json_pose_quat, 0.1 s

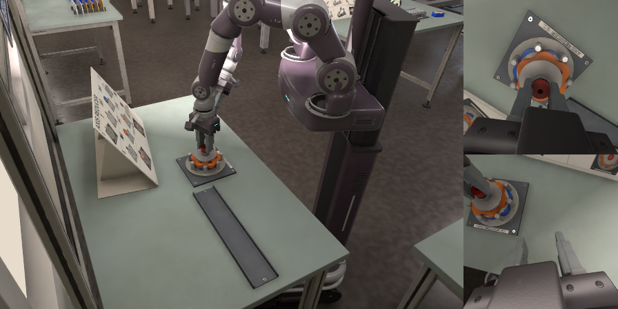R 405 -103 130, 41 40 -82, 70 -72 0, 46. L 421 85 92, 0 0 -100, -74 67 0, 28. Base. Camera 424 1050 804, -8 -79 -61, -100 8 2
{"right": {"position": [0.405, -0.103, 0.130], "rotation": [0.113, -0.883, -0.360, -0.278], "gripper": 0.046}, "left": {"position": [0.421, 0.085, 0.092], "rotation": [0.001, 0.407, -0.914, 0.001], "gripper": 0.028}, "base": [0.000, 0.000, 0.000]}

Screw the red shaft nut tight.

{"left": {"position": [0.422, 0.086, 0.091], "rotation": [0.001, 0.275, -0.961, 0.000], "gripper": 0.019}}
